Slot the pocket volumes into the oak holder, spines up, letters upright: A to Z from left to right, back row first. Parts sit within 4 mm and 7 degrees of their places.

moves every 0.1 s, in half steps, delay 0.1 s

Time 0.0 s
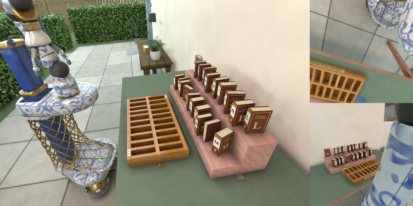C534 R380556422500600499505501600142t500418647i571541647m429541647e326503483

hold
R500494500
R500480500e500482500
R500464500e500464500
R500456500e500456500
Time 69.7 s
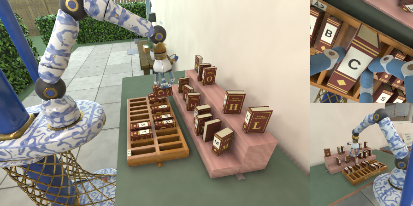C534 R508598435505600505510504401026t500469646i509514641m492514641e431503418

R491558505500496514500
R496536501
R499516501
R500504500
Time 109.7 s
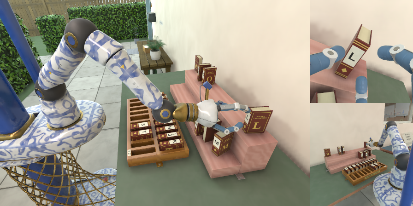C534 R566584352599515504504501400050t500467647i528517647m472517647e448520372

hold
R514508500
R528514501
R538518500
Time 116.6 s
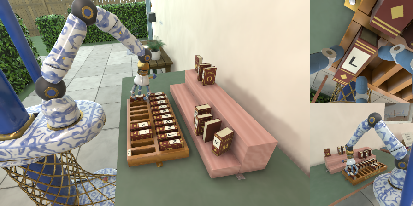C534 R472623459479598502512505401054t500465647i530518647m470518647e434507426

R518448464503492492500m498501500
R532452434509484480500i501500500
R545462411515474469500
R552472398518472464500
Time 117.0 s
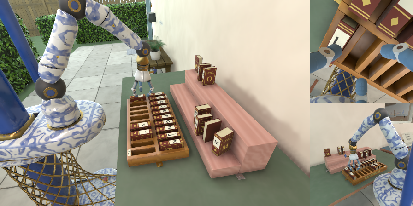C534 R478613448490599506522508403058t500463647i532519647m468519647e427501419

R554480394521472461500
R555486393521474461500
R557488391522476462500
R558490393522478462500
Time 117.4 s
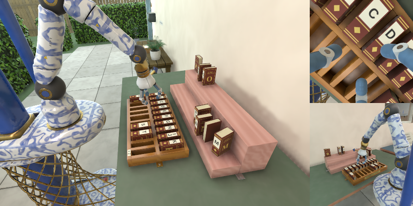C534 R491608425516596523544514411059t500463647i532519647m468519647e421495404

R558494390524482464500e512512406
R560496388524486464500e518524394
R560496388524488464500
R561496390524492464500
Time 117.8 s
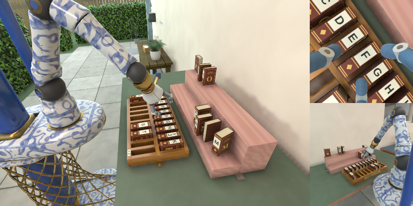C534 R505607402536583542559515420059t500463647i532519647m468519647e423497384

R561498390525496462500
R561500390525498462500
R560500391525502462500
R561502393524506461500
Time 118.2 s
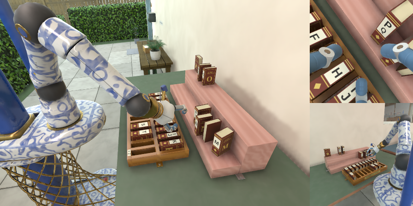C534 R520606375556558558565512425059t500463647i532519647m468519647e427513354

R561504396522508460500
R561508398521512458500
R559508405519512460500
R553508419517512465500
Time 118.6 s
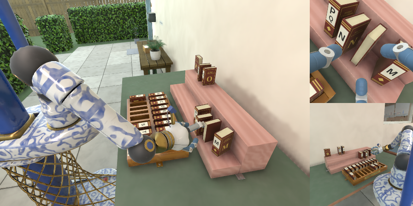C534 R534606352574529561562506422059t500463647i532519647m468519647e429535336

R547510439514512471500
R536510466508508482500
R526510487
R513506499500500497500
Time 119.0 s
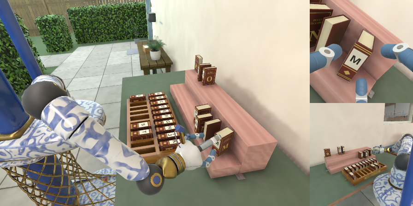C534 R542607343580514558558502419059t500463647i532519647m468519647e431548331

hold
hold
hold
hold
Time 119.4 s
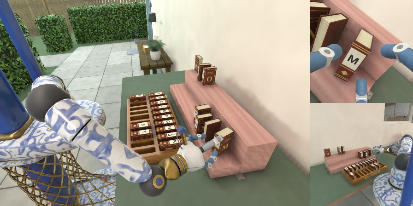C534 R543607343580514558558502419059t500463647i532519647m468519647e432550331

R500500503
hold
R501500501
hold
hold
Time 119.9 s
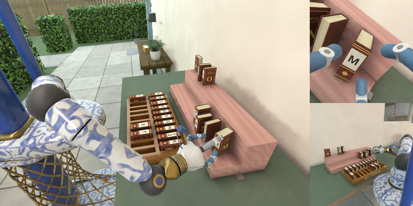C534 R543607343580514558558502419059t500463647i532519647m468519647e432550331

hold
R510508505500502500500
R521518508
R532524514500502500500
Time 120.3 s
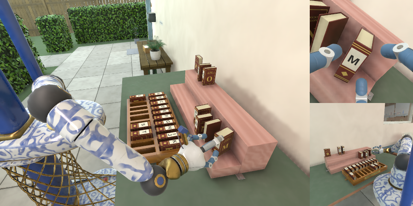C534 R545609344581514558558502419059t500463647i532519647m468519647e433551331

R538524517t500503500i497498500m503498500
R531516515t500508500i492496500m507495500
R517510509t500512500i489494500m511494500
R507504504t500503500i495497499m505497499
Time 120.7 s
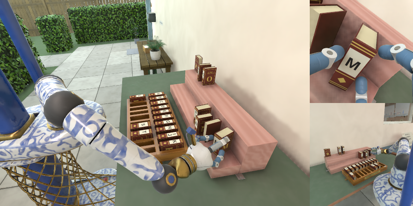C534 R552613347581514557558502418045t500469647i526515647m473516647e439557334

Rt500509497i488493495m512492495
Rt500518492i480487489m520486489
Rt500523489i477485486m523484486
Rt500523489i485485490m516485490
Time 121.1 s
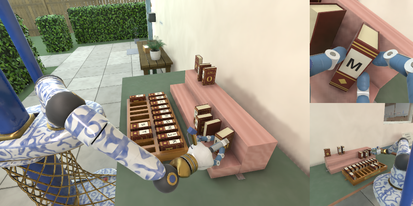C534 R552614347581514557557502418028t500470646i512513642m487514642e439558334

Rt500527488i491484493m510483493
R499498499t500525490i495483495m506482494
Ri495482495m505482494
Ri496482494m504481493
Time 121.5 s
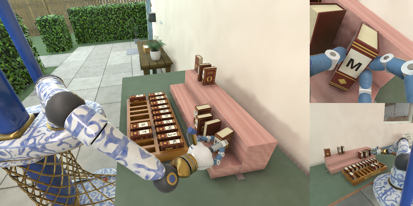C534 R552613347581514557557502418026t500470646i510513642m489513642e439558334

R499500499t500525489i498482495m503482494
Rt500524490i489487491m512487491
Rt500523491i490488492m511488492
Rm510488492
Rt500522492i493488494m508488494
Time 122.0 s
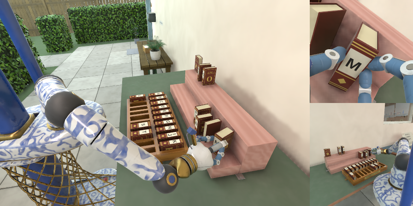C534 R552613347581514557557502418025t500470646i509513642m491513642e439558334

R497498497t500521492m506488494
R492494494t500520492i495489495m505489495
R478484488498502504500t500519493i496489496
R461474479497502511500m504489496
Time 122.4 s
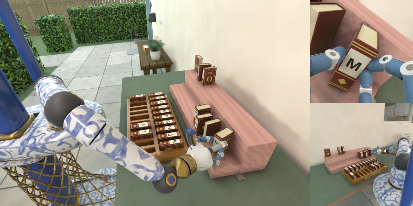C534 R551613346581514557557502418025t500470646i508513641m492513641e438557334

R444462479492504524500
R427450487486506538500
R415446515485508548500i497490496m503490496
R414450551483510552500t500518493
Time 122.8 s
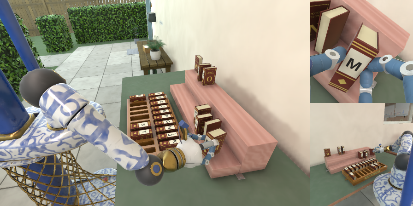C534 R539606342579531552553506416025t500470647i508513642m492513641e430537335

R419460580482508550500m503490497
R424470597485508548500
R428478607486508543500
R433482613488506539500
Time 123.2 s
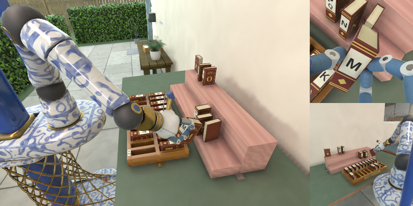C534 R521598357566564541542513410025t500470647i508513641m491513642e422507358

R436488616489506538500
R437492617488506536500
R439496619488504536500
R440500620489504535500
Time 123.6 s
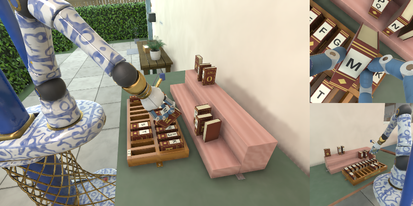C534 R506596381548583530533515407025t500470647i508513641m491513642e415494382

R443504620489506535500
R444506622489506535500
R447510622489506532500
R449516620489506532500
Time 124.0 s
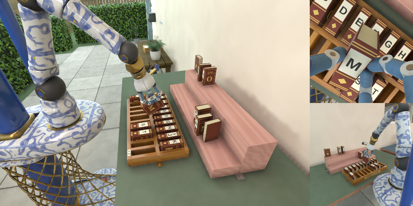C534 R492597407526594521525514404025t500470647i508513641m491513642e410491396

R449520617489506535500
R452526615489508535500
R459532602491508531500
R467538584491506528500
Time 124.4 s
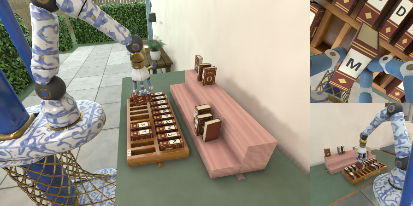C534 R479603436500599510516510402025t500470647i508513641m491513642e419494406

R477538557495504521500
R489532529498502513500
R497520508
hold
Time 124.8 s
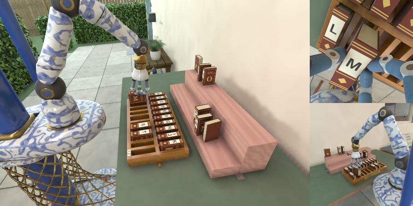C534 R474611447486599506512508401025t500470647i508513641m491513642e427499411

hold
hold
R499510501501502501500
R499520501503502503500i498489497m503489496e519510493
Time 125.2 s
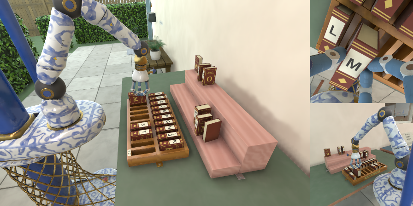C534 R474611447486599506512508401025t500470647i508513641m491513642e427499411

R500522500
R500520500
R500530503
R500540500t500514495i498492497m502492497
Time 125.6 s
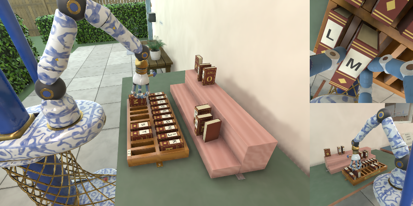C534 R474616447485599508511509401025t500470647i508513641m491513642e431501410

R501534499t500505498i499497499m501497499
R500524500t500499500i501500500m499500500
R500512500t500499500i501501500m499501500
R500504500t500499500i502501500m498501500
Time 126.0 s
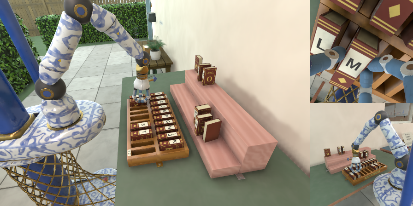C534 R474624447485599508511509401027t500468647i509513642m491514642e435504412

hold
hold
Rt500498499i503501500m498501500
Rt500495500i511503503m489503503
Rt500496500i514503504m486503504
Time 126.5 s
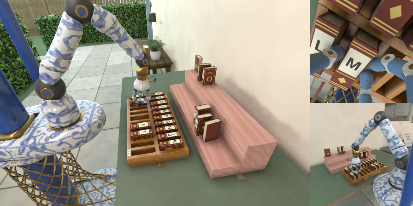C534 R474624447485599508511509401031t500466647i511515641m489515642e435504412

Rt500498501i513502504m487502504
Rt500499500i509501502m491500502
R500498500m495500501
R500496500t500503500i502499501m498499501
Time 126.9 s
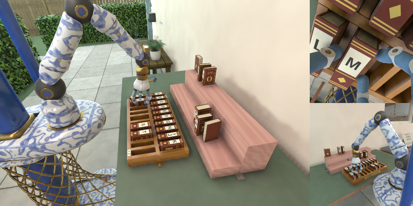C534 R474624447485599508511509401050t500464646i526517646m473517646e435504412

R499486499500502497500t500502500i499498500m502498500
R500478497500504492500t500509498i490493497m511493496
R503472489502506476500t500515495i481488492m520488491
R512470475505508459500t500501500i500500501m499500500
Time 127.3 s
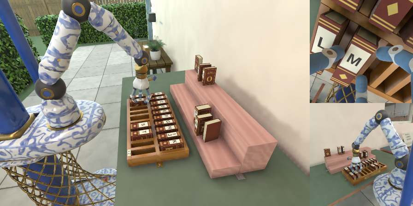C534 R474621447488599508510509401043t500468646i525514646m476514646e432502411

R525472451506510448500i509505504m490506504
R540474429504510441500t500493503i512507504
R552476415504508441500
R556478405503506442500
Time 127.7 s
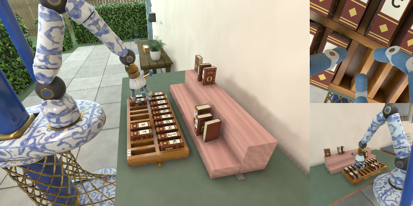C534 R481615437526596512507510401043t500469646i525514646m475514646e416493408

R562482400502502443500
R567484396501500446500
R568486392500498448500e550516483
R569488393500496448500e573528478
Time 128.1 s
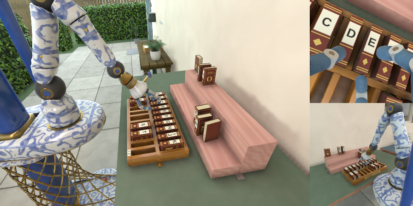C534 R498610413566573514510510401047t500469647i527516646m473516647e417493403

R572490396500494448500
R572494393501492446500
R572496396503488448500
R571498400503488448500
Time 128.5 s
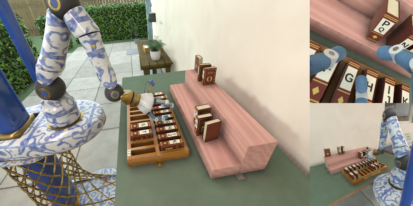C534 R514607391588543520519506402047t500469647i528516646m473516647e438505392

R563500415504488452500
R551504435505488459500
R538508461505492470500e546570459
R526510481503496483500
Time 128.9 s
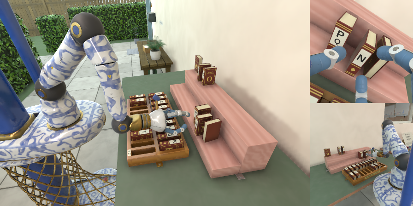C534 R526606375595512529529502404047t500469647i528516646m473516647e452523378

R513506493500500492500
hold
hold
R501500501
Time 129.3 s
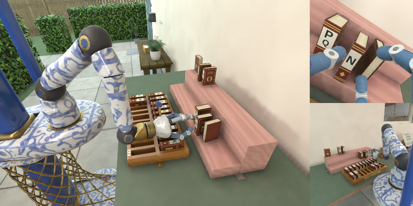C534 R529606373595507530530501405047t500469647i528516646m473516647e454526377

hold
R500500500
R507504502
R518510505500498500500
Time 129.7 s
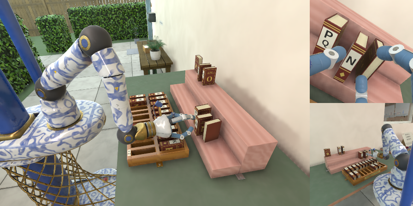C534 R529606373595507530530501405047t500469647i528516646m473516647e454526377

R529516508
R539522510
R538520508t500506500i495498500m505497500
R527516505t500511500i491495500m510494500
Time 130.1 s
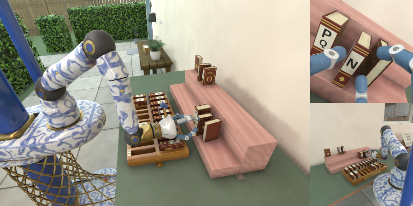C534 R535610375595506531531501405047t500469647i528516646m473516647e457530377

R514508503t500511500i490494500m510494500
Rt500503499i497498499m504497498
Rt500509495i489493494m512492493
Rt500517491i481488488m520487487
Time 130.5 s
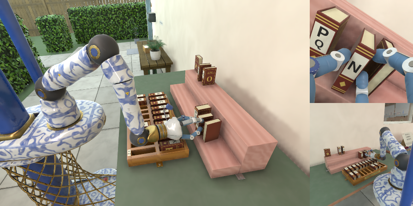C534 R539612376595506531531501405031t500476647i520513646m481512647e458532378

Rt500521490i478486486m522486486
Rt500522490m518486488
Ri488487492m512486491
Ri490487492m510486492e495498489
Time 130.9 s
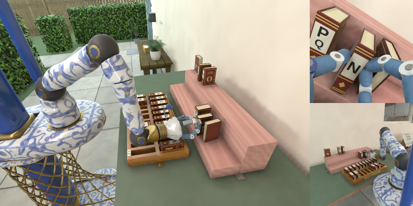C534 R539612376595506531531501405017t500477646i507511641m494511641e458532378

Rt500522489e484494460
R500500500e473494437
Re468498431
Re466502433
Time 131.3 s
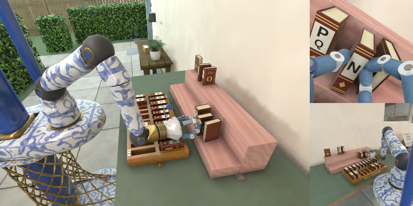C534 R539612376595506530530501405016t500477646i507511641m494511641e453531366

R499500501e464506433
R497498500e469504447
R490494498e478498471
R477486499500498500500
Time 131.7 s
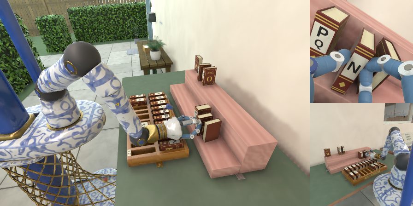C534 R539612376595507530530501405016t500477646i507511641m494511641e448532357

R462474498i491486491m509485491
R443460504500502503500
R424446522498506510500
R415438544498512521500
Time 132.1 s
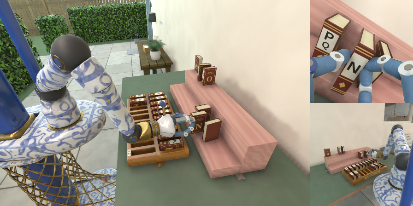C534 R531607376595508530530501405016t500477646i507511641m494511641e442525356

R415442561496520537500
R420454573497524549500
R424464580498526557500
R428474582500524558500
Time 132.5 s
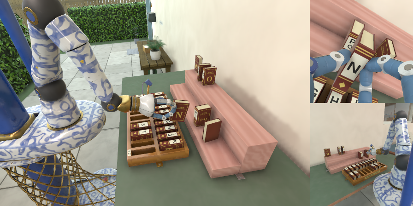C534 R513595387593533516516505401016t500477646i507511641m494511641e423500376

R431482584503522561500i491485491m508484491
R443488573504516554500
R463494554505506537500
R481498540506498524500
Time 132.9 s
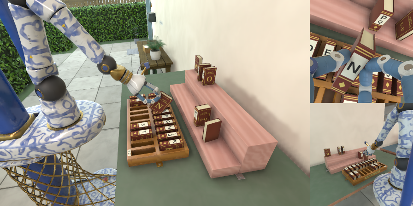C534 R498592404573568503497508400016t500476646i507511641m494511641e398489399

R488500531507498519500
R488500522501500516500
R488500519500500517500e501498504
R488500522500500517500i492484492m508483491e514488498
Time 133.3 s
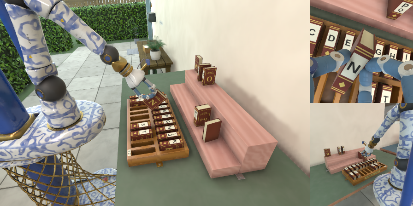C534 R493593411560579505496510401016t500476646i507511641m494511641e394489401

R488504522502500517500
R478512540502496531500
R463518565503488550500e546508476
R458528575503480561500
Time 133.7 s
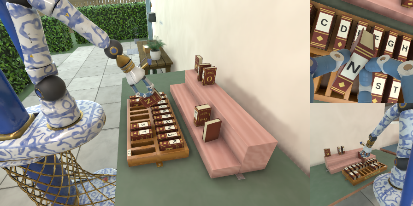C534 R488595419543590507496509400016t500476646i507510641m494510641e400489399

R461536573501476562500
R467546564499476554500
R476554550497480544500
R484548529498486527500
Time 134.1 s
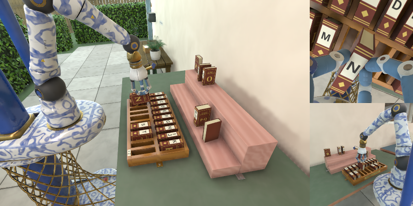C534 R479604433500600509509509401016t500476646i507510641m494510641e424497392

R493536513i490488492m511487491
R496520504
hold
hold
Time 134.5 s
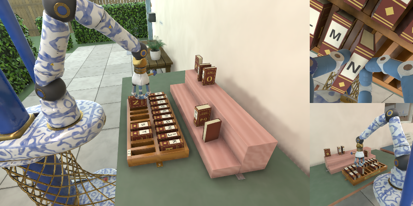C534 R477611436492599508512509401016t500476646i507511641m494511641e430500392

hold
R499510501499500501500
R500520503497500500500
R501522501
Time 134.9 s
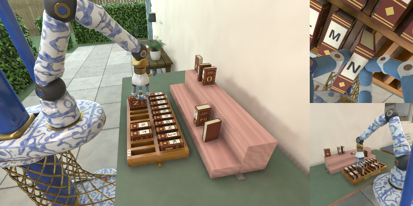C534 R477612436492599508512509401016t500476646i507511641m494511641e430500392

R499522499
R499530499
R500538500t500517493i491491494m509491493
R500536500t500506498i497496498m503496498
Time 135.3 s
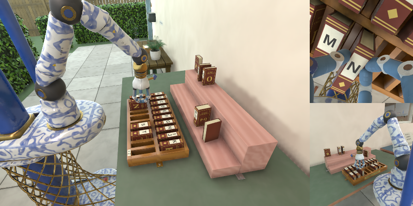C534 R477619436492599507512508401016t500476646i507511641m494511641e435503393

R500526500t500499500i501500500m499500500
R501512499t500499500
Ri501500500
hold
